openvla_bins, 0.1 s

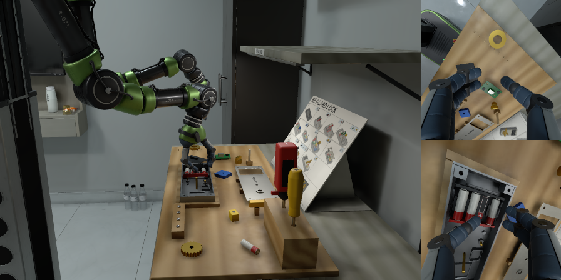R -31 85 1199, 25 89 39, 85 -39 35, 37, tips 0 -25 145, 12 33 150, -12 26 147. L -43 -94 1444, -1 96 27, 79 -16 60, 31, tips 0 25 146, 12 -23 147, -12 -23 147. Base. Camera 465, 0 -96 -27

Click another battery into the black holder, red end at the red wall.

133 133 108 121 111 119 139 128 125 128 128 123 128 128 128 128 128 128 128 128 128 128 63 128 128 128 128 128 128 128 128 128 128 128 128
